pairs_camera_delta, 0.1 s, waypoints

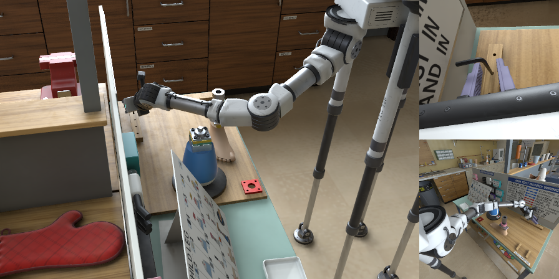R -272 -119 1757, -40 9 91, 87 -28 40, 26. Base. Camera 1865, 3 -79 -62

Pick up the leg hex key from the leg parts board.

position x=+11 y=-3 z=-25 rotation rx=-0.1 ry=+0.1 rz=-0.1 | base forward=+0 left=+0 turn_left=+0.0
